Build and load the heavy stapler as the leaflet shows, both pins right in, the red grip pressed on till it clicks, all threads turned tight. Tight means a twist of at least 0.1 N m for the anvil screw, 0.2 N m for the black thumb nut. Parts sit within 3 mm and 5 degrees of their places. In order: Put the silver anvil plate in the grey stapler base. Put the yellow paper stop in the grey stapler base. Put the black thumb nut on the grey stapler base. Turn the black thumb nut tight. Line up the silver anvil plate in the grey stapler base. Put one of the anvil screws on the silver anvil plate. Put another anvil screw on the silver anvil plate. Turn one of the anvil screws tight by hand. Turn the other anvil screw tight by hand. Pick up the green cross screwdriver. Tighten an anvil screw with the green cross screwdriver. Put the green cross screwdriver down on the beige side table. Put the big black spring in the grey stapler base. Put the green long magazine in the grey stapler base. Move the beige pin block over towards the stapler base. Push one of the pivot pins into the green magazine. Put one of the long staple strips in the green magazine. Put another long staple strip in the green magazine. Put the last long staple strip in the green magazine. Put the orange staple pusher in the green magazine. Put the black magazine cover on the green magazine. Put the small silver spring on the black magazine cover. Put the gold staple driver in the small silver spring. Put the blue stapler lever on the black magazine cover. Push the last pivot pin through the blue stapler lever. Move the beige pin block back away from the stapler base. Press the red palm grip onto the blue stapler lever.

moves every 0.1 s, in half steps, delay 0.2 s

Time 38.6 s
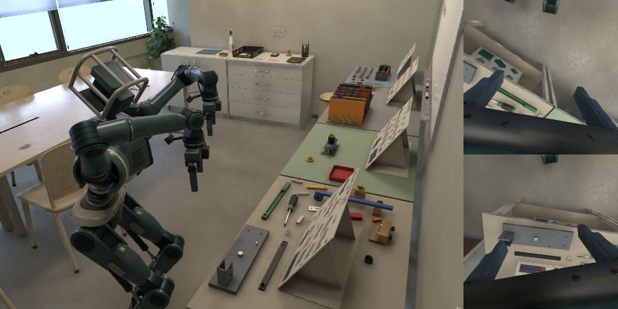C528 R465661512499600500506500600110e402601472 L473656607500600499506501600110e443615675

hold
R500496500 L500496500
R500488500e500488500 L500488500e500488500
R500476500e500474500 L500476500e500476500
R500466500e500464500 L500466500e500464500
R500458500e500460500 L500458500e500460500
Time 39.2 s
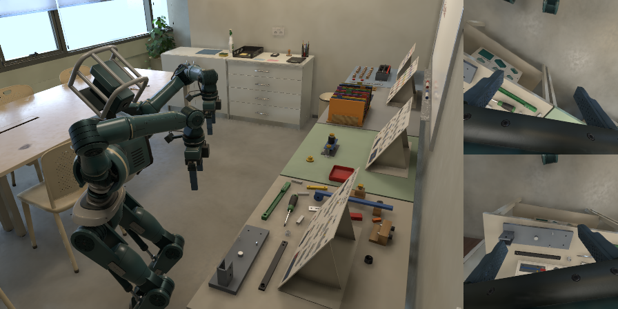C528 R465659512499600500506500600110e402600472 L473654607500600499507501600110e443614675

R500448500e499456502 L500448500e499456497
R500452500e499458502 L500452500e499458497
R500460500e500460500 L500460500e500460500
R500462500e501460498 L500462500e500460500
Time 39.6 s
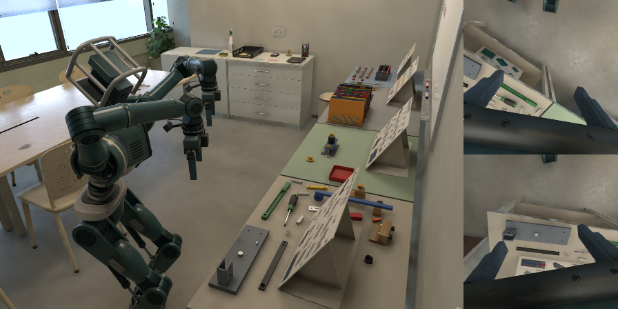C528 R465649512499600500506500600110e401592473 L473644607500600499506501600110e443606675

R500460500e500460500 L500460500e500458500
R500460500e500460500 L500458500e500460500
R500458500e500460500 L500458500e500460500
R500462500e500460500 L500462500e500460500
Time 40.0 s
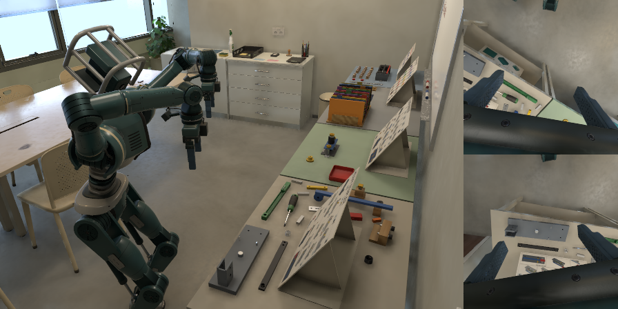C528 R465640512499600500506500600110e401583473 L473635607500600499506501600110e443596675

R500462500e500460500 L500462500e500460500
R500460500e500460500 L500462500e500460500
R500460500e500460500 L500462500e500460500
R500462500e500460500 L500460500e500460500
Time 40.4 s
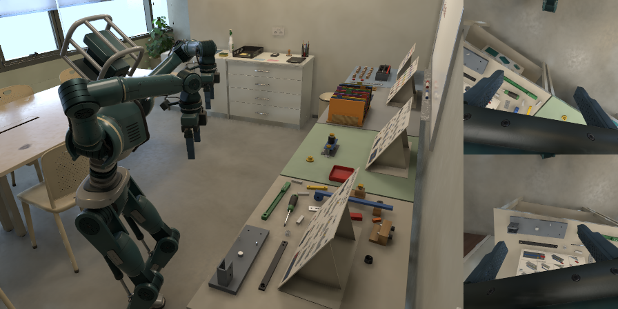C528 R465632512499600500506500600110e401574473 L473627607500600499507501600110e443588675

R500460500e500460500 L500458500e500460500
R500460500e500460500 L500460500e500460500
R500460500e500460500 L500462500e500462500
R500468500e501462498 L500468500e501464503
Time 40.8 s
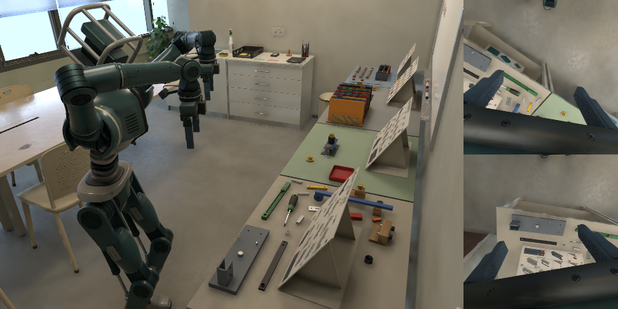C528 R465622512499600500506500600110e401565473 L473617607500600499506501600110e443579675

R500478500e503466497 L500476500e501468503
R500490500
hold
hold
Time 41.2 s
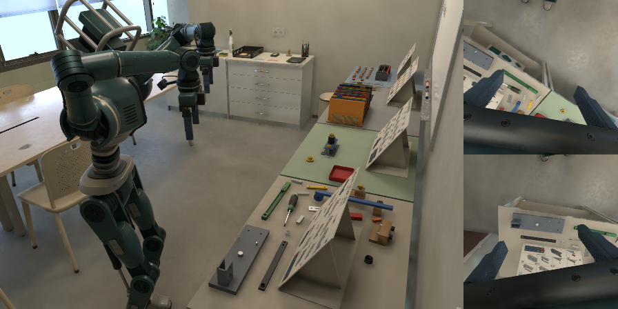C528 R465616512499600500506500600110e402556472 L473611607500600499507501600110e443571675

hold
hold
L500498500
B500501498
B499503494
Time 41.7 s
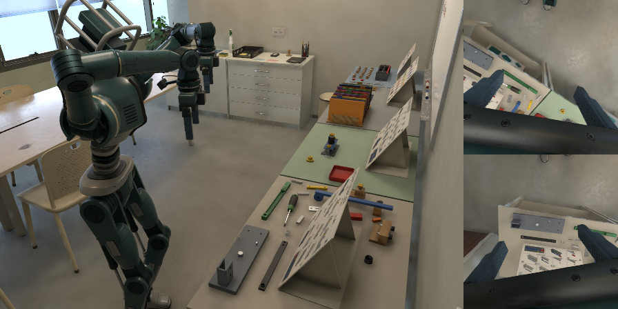C528 R465616512499600500506500600110e402556472 L473611607500600499506501600110e443570675

B499506488
B498509482
B497512477
B497514472
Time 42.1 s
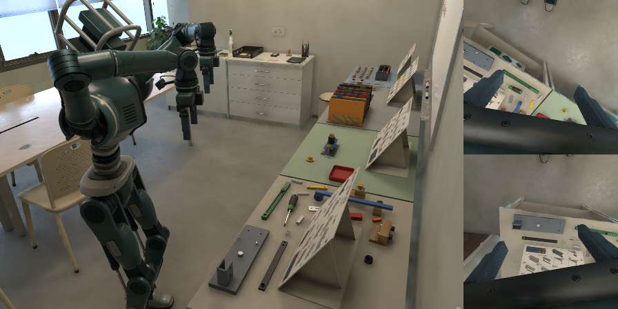C528 R463616511499600500509500600110e399556473 L474611606500600499509501600110e445570675

B497517466
B496520461
B496522456
R499498502 B496524452
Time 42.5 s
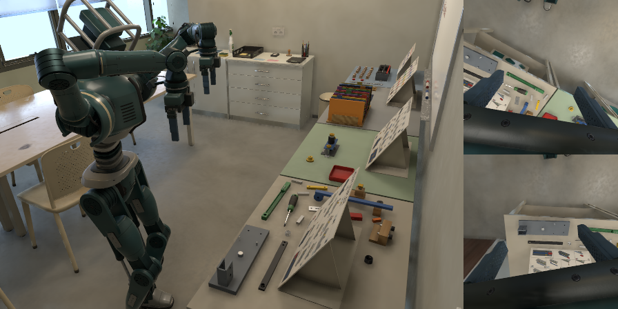C528 R455616510499600500518500598110e389556477 L475611603500600499518501598110e452570675

B495526448
B494528444
B495530439
B495533436
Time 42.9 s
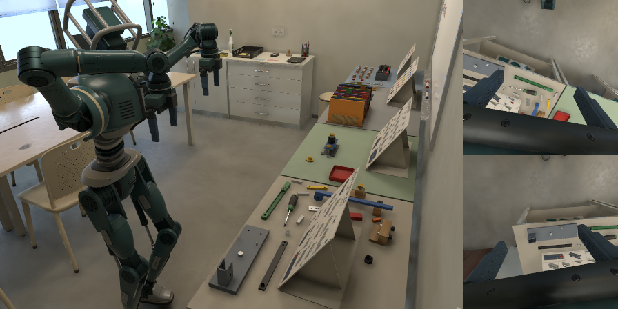C528 R444616509499600500531500595110e373556487 L476611599500600499531501595110e463570673

B494534433
B494535430
B494536428
B494538426
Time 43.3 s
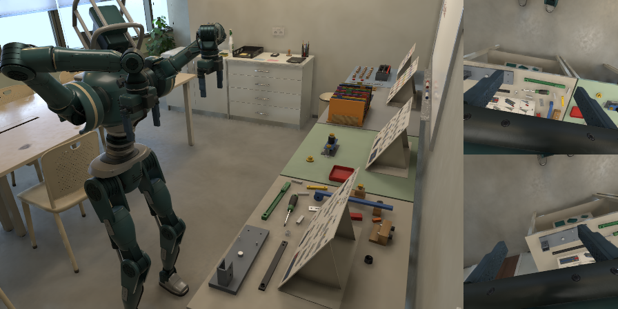C528 R425616511499600500551500586110e353556503 L476611592500600499551501586110e479570668

B494539424
B494539422
B494539422
B494539422
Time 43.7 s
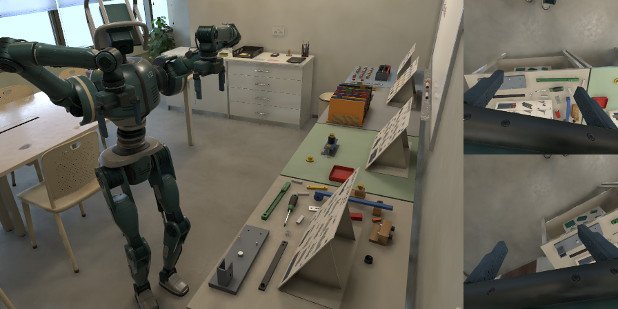C528 R407616518499600501570500572110e335556526 L475611585500600499570501572110e495570658

B493540421
B493540421
B494539423
B494538424
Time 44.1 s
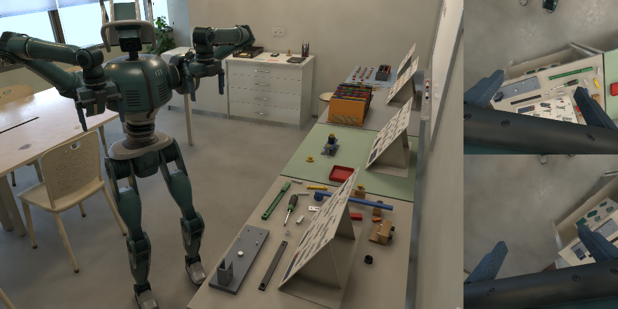C528 R390616529500600501585500553110e322556554 L472611578500600499585501553110e509570644

B494537425
B494537427
B494536430
B494534433
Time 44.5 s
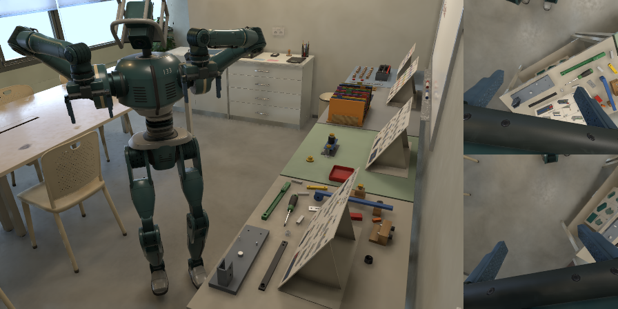C528 R376616544500600501595500532110e316556584 L468611572500600500595501531110e519570628

B495532436
B495530439
B495529442
B495527447
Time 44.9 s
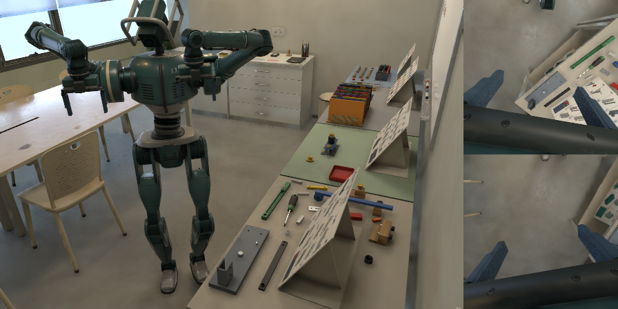C528 R369616557500600501599500514110e317556611 L464611568499600500599501514110e525570611

B495525451
B496522456
B496519460
B496517465
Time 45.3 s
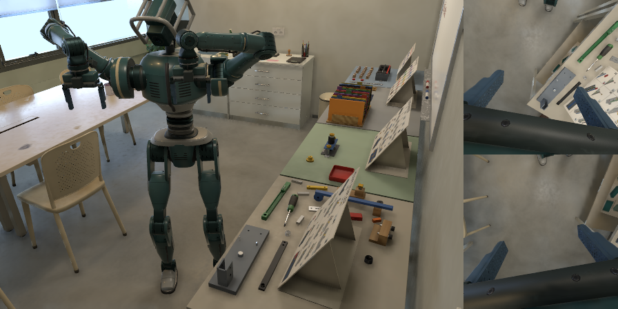C528 R364616572500600501600500496110e322556632 L459611565499600500600501495110e527570598

B497515471
B498512477
B498509482
B498506487
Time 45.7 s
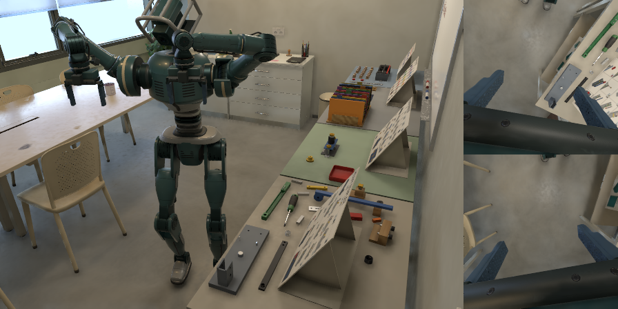C528 R362616579500600501599500486110e327556645 L456611564499600500599501486110e526570589

B499504492
B500503497
B502505500
B503511501
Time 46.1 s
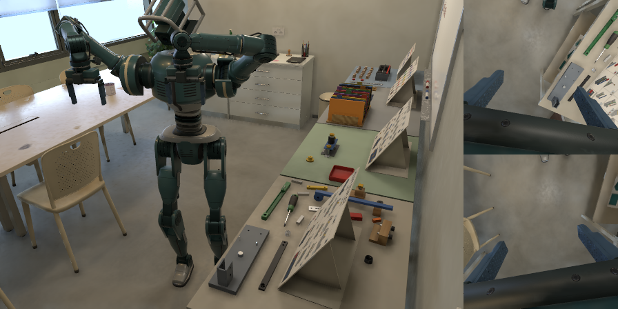C528 R361616583500600501598500482110e329556650 L455611563499600500598501482110e526570585

B505518500
B506524500
B508529500
B509532500
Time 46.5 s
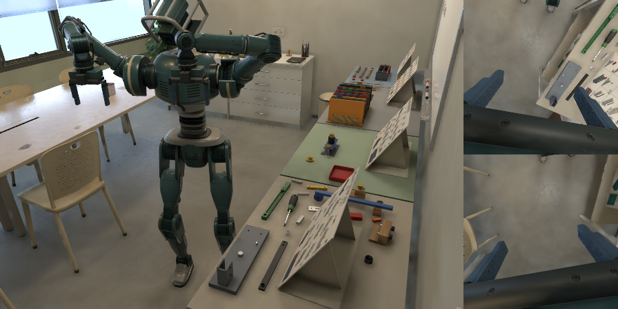C528 R366616580500600501598500482110e334556648 L460611561499600500598501482110e530570583

B509533500
B508533500
B508532500
B508529500
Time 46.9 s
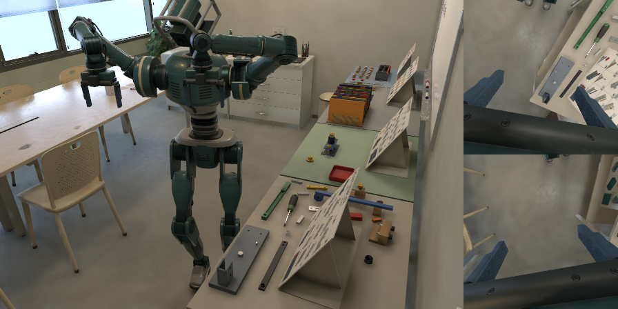C528 R380616574500600501598500482110e346556642 L474611554499600500598501482110e543570577

B507525500
B505520500
B504513500
B502506500
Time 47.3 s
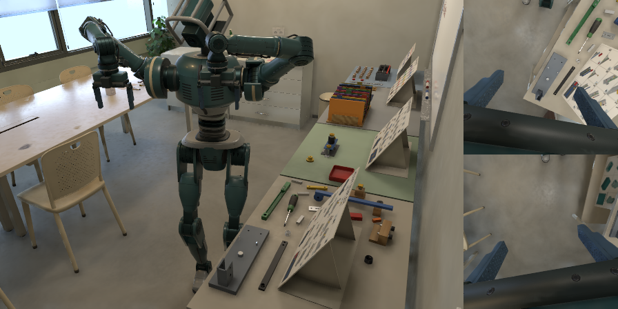C528 R392616568500600501598500482110e359556636 L485611549499600500598501482110e555570572

hold
hold
hold
hold
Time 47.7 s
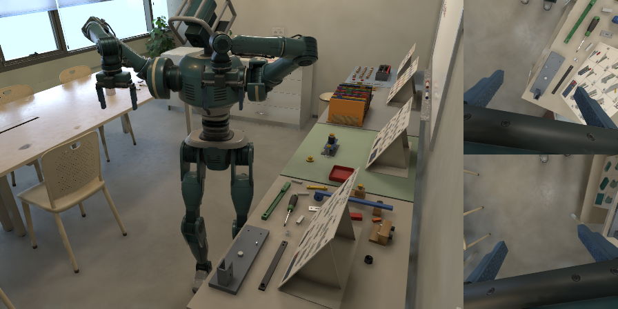C528 R394616567500600501598500482110e362556634 L487611548499600500598501482110e559570570

hold
hold
L502504501500500500480
L513524504
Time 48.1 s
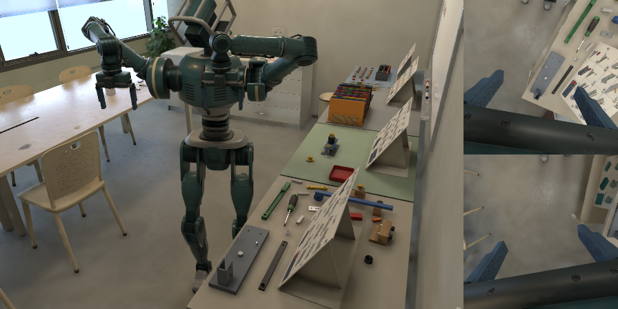C528 R394616567500600501598500482110e362556635 L487611548499600500598501482110e559570570

L529552509
L544580514
L553598517e560546511
L559606519e561548518
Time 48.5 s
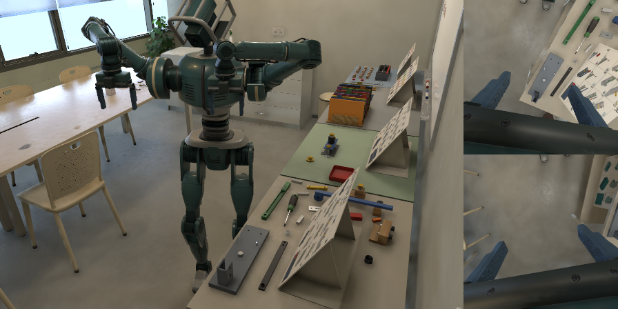C528 R394616567500600501598500482110e362556635 L492619549499600500598501482090e563573570

L559608519
L559608519
L559608519
L559608519
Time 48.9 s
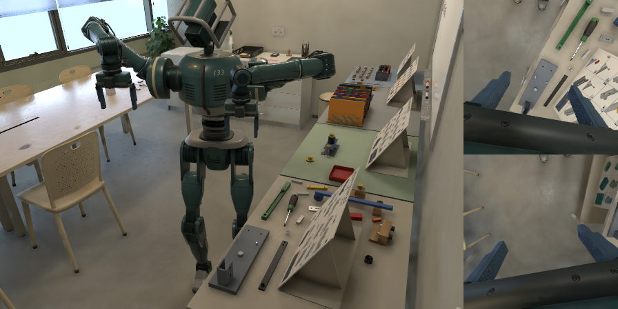C528 R394616567500600501598500482110e362556635 L504643553499600500598501482090e576585574

L559606519e545550536
L559606519
L561604518
L568602518
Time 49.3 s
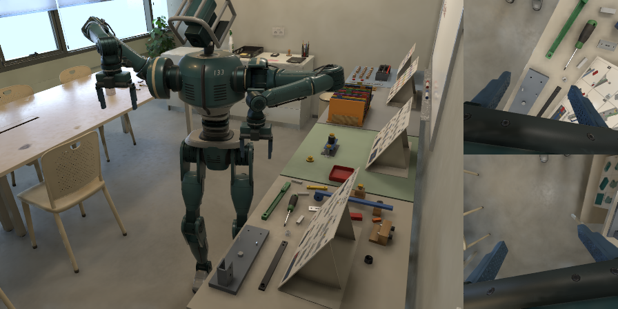C528 R394616567500600501598500482110e362556635 L516664557499600500598501482090e587598580

L572598517
L577594517
L584588515
L592580513
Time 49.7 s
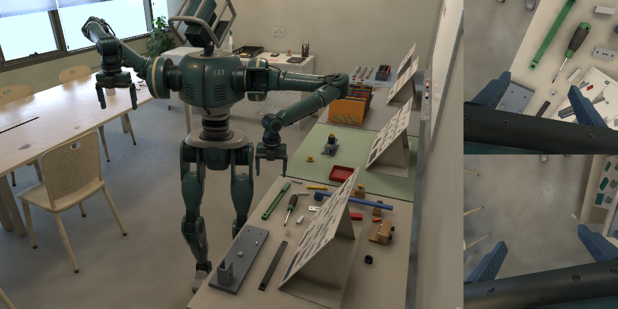C528 R394616567500600501598500482110e362556635 L533690561499600500598501482090e596608592

L599574511500498500500
L604564509
L609556506
L609552506
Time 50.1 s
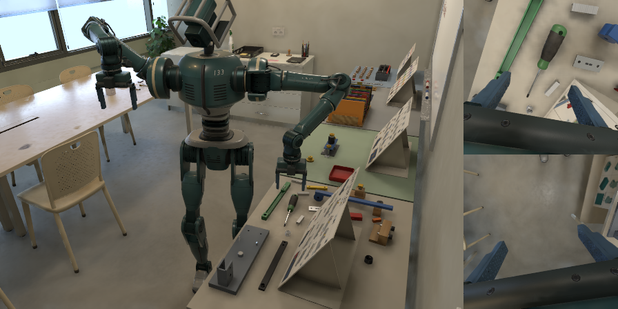C528 R394616567500600501598500482110e362556635 L554707564499600500599501483090e602613606

L601550506501500498500
L570548504
L534544500
L511526499
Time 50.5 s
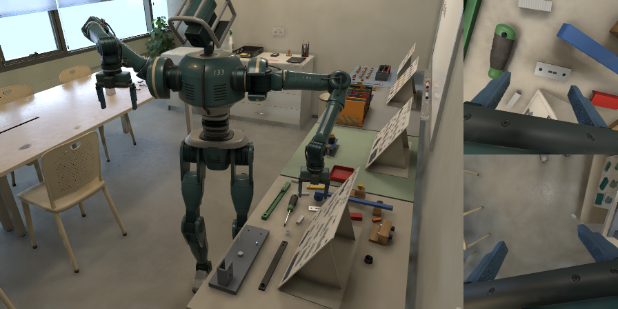C528 R394616567500600501598500482110e362556635 L577719565500600500599500483090e604614615

hold
hold
hold
hold
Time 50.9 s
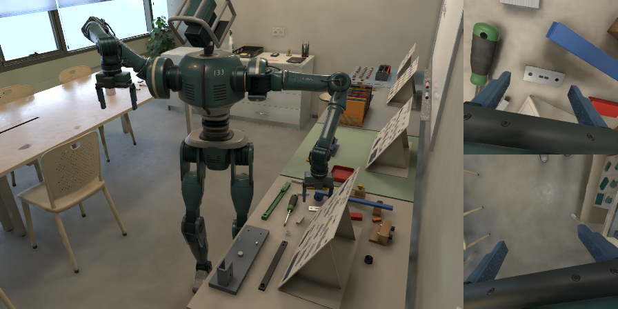C528 R394616567500600501598500482110e362556635 L579724565500600500598500483090e604614612

hold
L498500499
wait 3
L504514495482500503500
L509524492467500506500
L508526494471500505500
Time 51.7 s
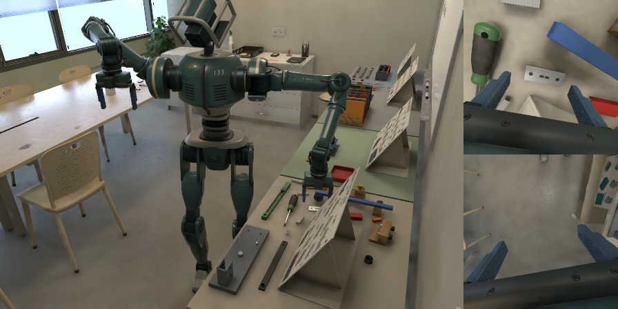C528 R394616567500600501598500482110e362556635 L579723565500600500599500483090e604614612

L505524497482502505500
L503526499
L500524500497500501473
L498514499
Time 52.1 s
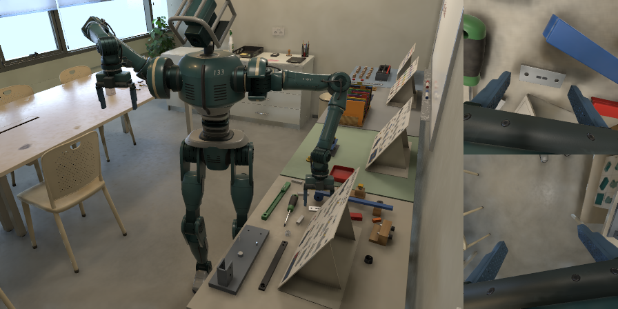C528 R394616567500600501598500482110e362556635 L581729564497598480598500482090e604614614

hold
L502500501
hold
hold
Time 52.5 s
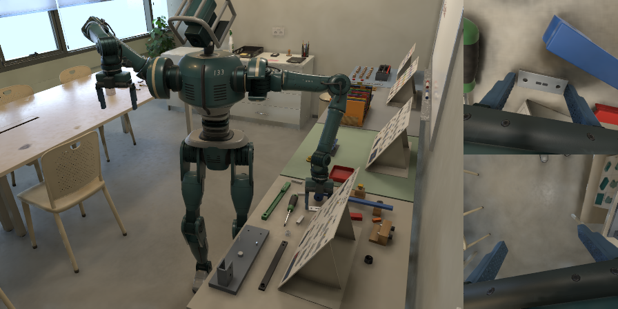C528 R394616567500600501598500482110e362556635 L580732564496598479598500482072e603615611

hold
hold
L496472499
L490440497
Re500500500 L480408491e511476564
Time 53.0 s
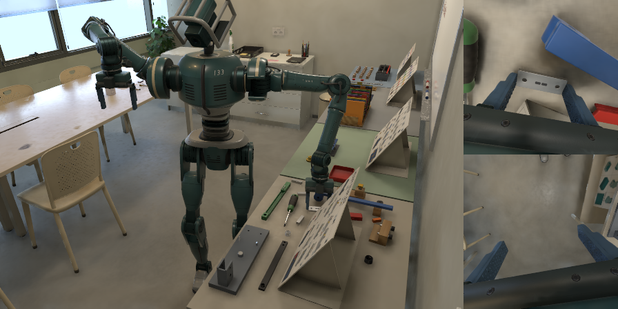C528 R394616567500600501598500482110e362556635 L581732564496598479598500482072e603615611

L468390488e507476563
L454390481
L435402468500502500500
L413436457502508501500
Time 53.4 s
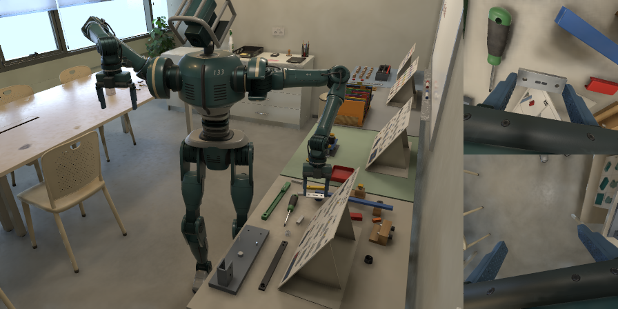C528 R394616567500600501598500482110e362556634 L575711562496598479598500482072e605611625

L393468446500512500500
L388496443500514500500
L386512442500514500500
L388522443500514500500
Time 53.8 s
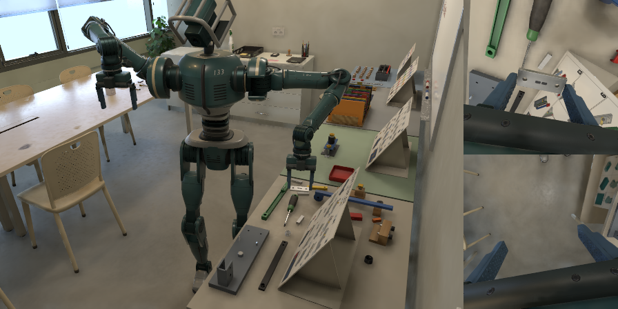C528 R394616567500600501598500482110e362556634 L555699552495598480597500476071e604612617

L391528441498514499500
L395534441498512499500e429524389
L399542442500512500500e420526398
L412556440499510502500e418534416
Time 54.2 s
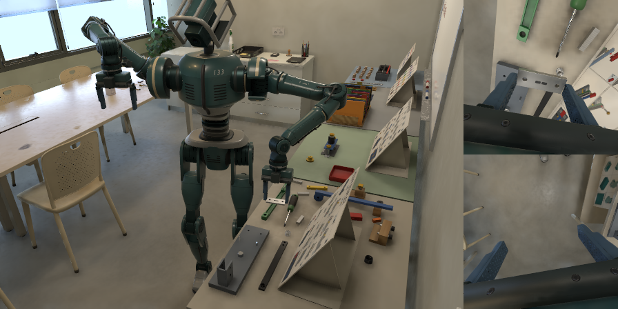C528 R394616567500600501598500482110e362556634 L531704539494598481594500466071e594618589

L430570444499508502500
L459568464498506499500
L484554484
L499530496
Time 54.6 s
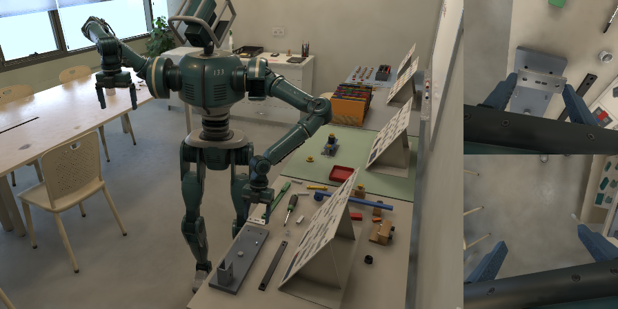C528 R394616567500600501598500482110e362556635 L513718527492598482591500460071e576625570

hold
L502500501
hold
hold
hold
